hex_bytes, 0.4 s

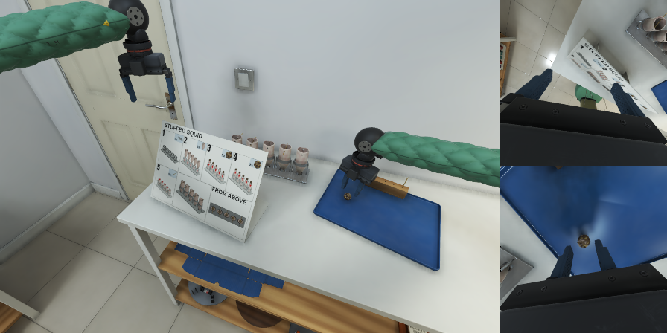R 372 579 577, 0 100 0, 65 0 -76, 42. L -298 261 656, 0 100 0, 100 0 0, 110. Base. Camera 636, 0 63 77, 100 0 0

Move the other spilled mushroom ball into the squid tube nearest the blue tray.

8047FB94E7FB7F97FFADA805802803800800800000800800800
